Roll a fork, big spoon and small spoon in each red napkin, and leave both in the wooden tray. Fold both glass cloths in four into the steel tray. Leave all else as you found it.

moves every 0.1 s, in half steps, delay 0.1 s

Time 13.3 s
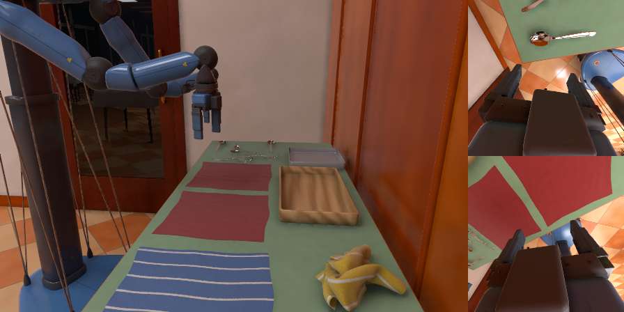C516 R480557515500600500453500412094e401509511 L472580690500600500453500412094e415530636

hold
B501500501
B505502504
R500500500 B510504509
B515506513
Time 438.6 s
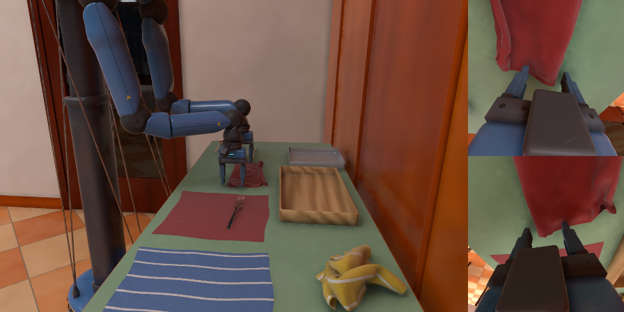C516 R499610540500600500599500487062e424543515 L509610606500600500401500513068e430544615

R500510500 L500510500
hold
R500500500
hold
hold
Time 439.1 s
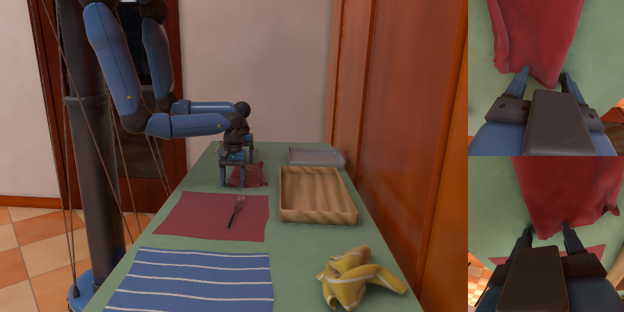C516 R499611540500600500599500487062e424543515 L509611606500600500401500513068e430544615

R499500502500500500492 L498500499500500500492
L499500497
R501500503
R501498503500500500492
R499498502
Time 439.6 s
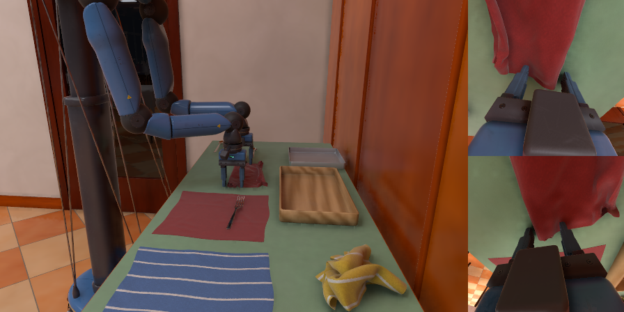C516 R499611541500600500599500487046e424543515 L509611606500600500401500513060e430544615

R500500500500500500492 L500500500500500500492
hold
R500500500500500500492 L500498500500500500492
hold
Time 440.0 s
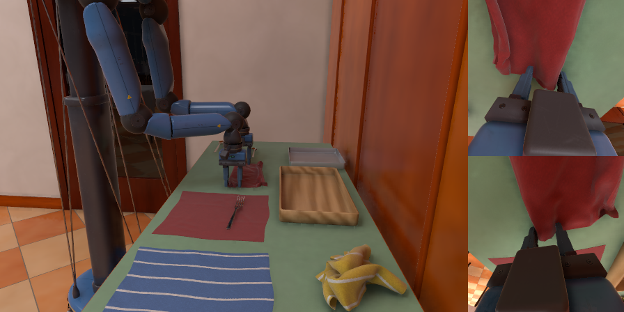C516 R499611541500600500599500487032e424543515 L509611606500600500401500513045e430544615

R500498500500500500494 L500500500500500500492
hold
L498500499500500500492
hold
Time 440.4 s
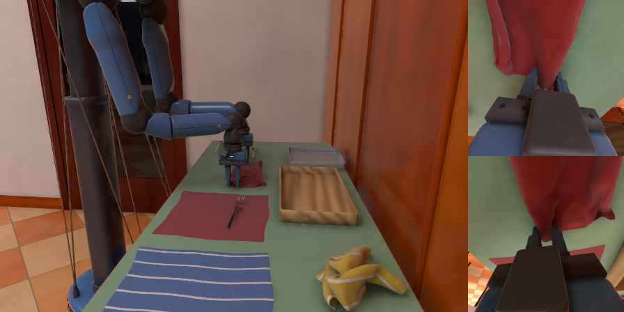C516 R499611541500600500599500487024e425543515 L509611606500600500401500513028e430544615

L500500500500500500496
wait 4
R498500499
hold
hold
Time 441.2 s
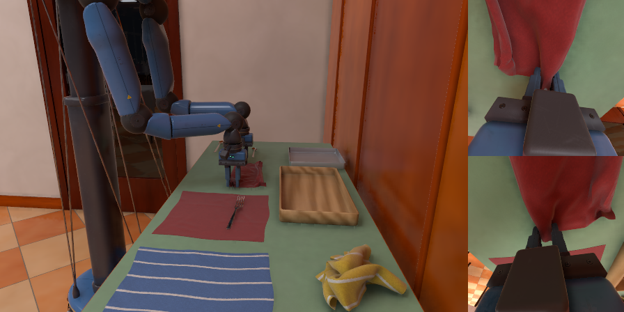C516 R499611541500600500599500487024e424543515 L509611606500600500401500513024e430544615

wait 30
R500500500500500500492 L500498500500500500492
hold
hold
L500500500500500500492
hold
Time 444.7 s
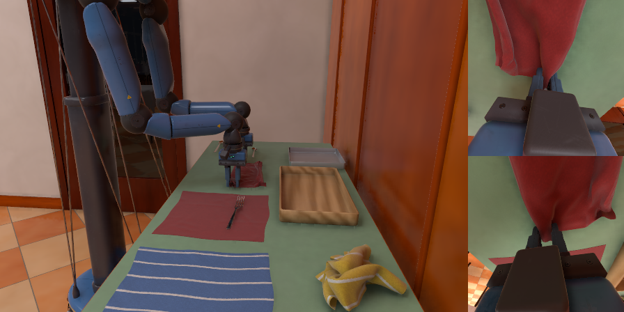C516 R499611541500600500599500487019e424543515 L509611606500600500401500513011e430544615

R500500500500500500493 L500500500500500500496
hold
R500500500500500500497 L500500500500500500497
hold
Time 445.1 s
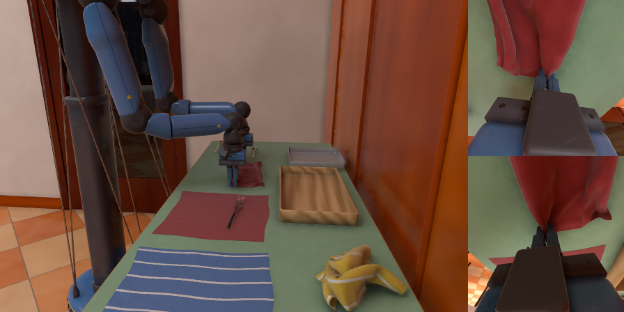C516 R499611541500600500599500487005e424543515 L509611606500600500401500513006e430544615

R500500500500500500497
hold
hold
hold
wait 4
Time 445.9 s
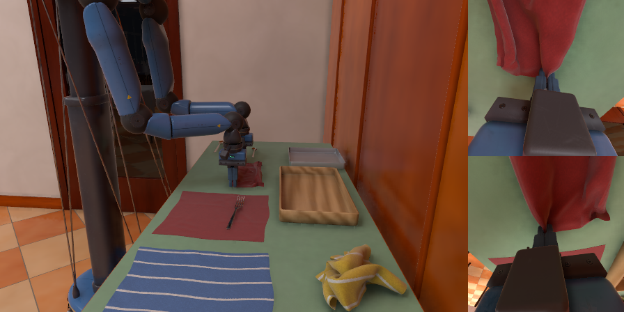C516 R499611541500600500599500487005e424543515 L509611606500600500401500513006e430544615

hold
R500494500 L500494500
R502486501501500498500 L501486498501500498500
R503482499499500496500 L501482498
R503478499 L503478499499500497500
R503476499499500497500 L503474499499500496500
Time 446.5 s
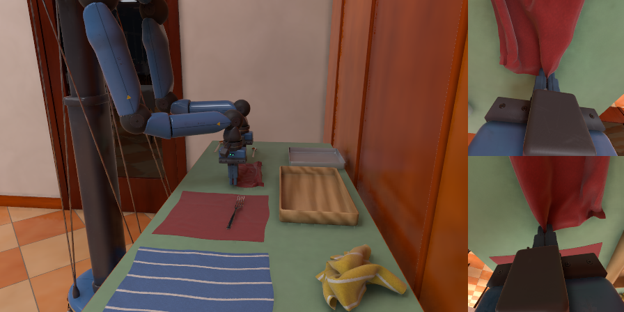C516 R500609541502600500599498487005e424543515 L509609605501600500401501513006e429545615

R504474499499500496500 L503474499499500496500
R504472499 L503472497
R505470498499500496500 L505470498499500496500
R507470498499500496500 L505470498499500496500
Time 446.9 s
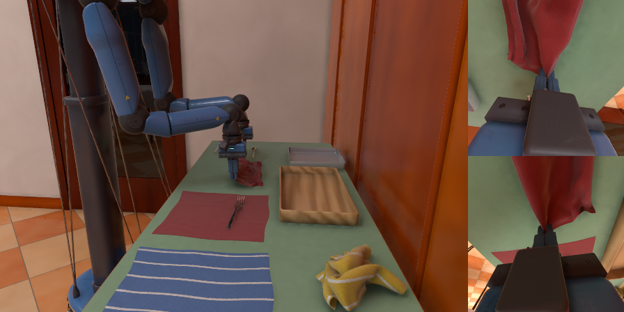C516 R500603541504600500599496487005e423543515 L510603605504600499401504513006e428545615

R505470498499500496500 L504470495499500496500
R506468494499500496500 L505468493499500496500
R505466491498500495500 L505466491500500494500
R507462486498500493500 L507462486498500493500
